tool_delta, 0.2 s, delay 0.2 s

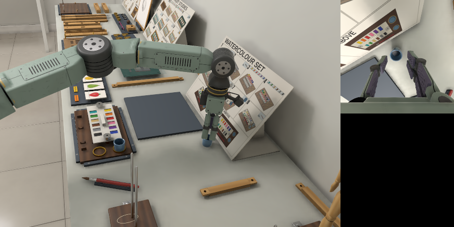R 176 596 762, 0 100 0, -19 0 -98, 50. Base. Camera 667, 4 58 81, 100 -7 0

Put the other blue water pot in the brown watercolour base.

R501496509500500500500 B500500500
